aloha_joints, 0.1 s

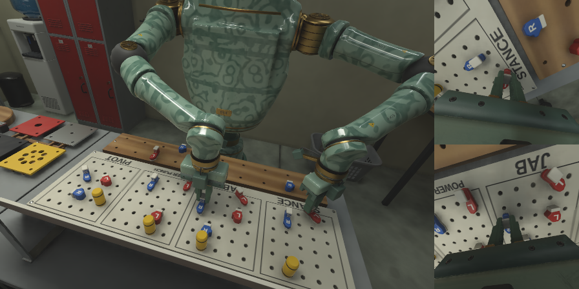R joints 82 1 -103 68 107 -86 95, 476 29 873, -1 1 -100, 1 100 1, 14. L joints 85 61 -109 107 97 -76 116, 413 320 872, 0 0 -100, -70 72 0, 14. Torso joints 371. Base. Camera 853 128 1326, -80 -16 -58, -25 96 8
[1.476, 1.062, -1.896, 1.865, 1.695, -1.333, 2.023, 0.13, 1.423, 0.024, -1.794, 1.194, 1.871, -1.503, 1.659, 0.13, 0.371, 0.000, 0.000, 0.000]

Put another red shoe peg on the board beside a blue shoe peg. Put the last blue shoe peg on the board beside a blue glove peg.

[1.464, 1.058, -1.895, 1.856, 1.685, -1.320, 2.015, 0.00, 1.412, 0.020, -1.796, 1.181, 1.860, -1.494, 1.650, 0.00, 0.371, 0.000, 0.000, 0.000]
